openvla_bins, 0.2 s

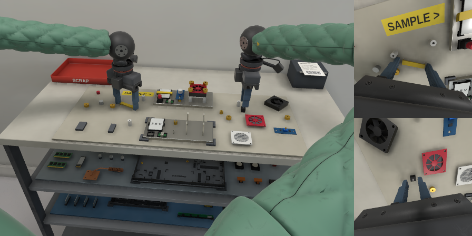R 228 -58 985, -1 82 58, -4 58 -82, 26. L -176 -52 1022, -1 82 57, 86 30 -42, 68. Camera 569, 1 -82 -58

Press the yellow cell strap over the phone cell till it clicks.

128 128 128 128 128 128 60 128 128 128 128 128 128 104
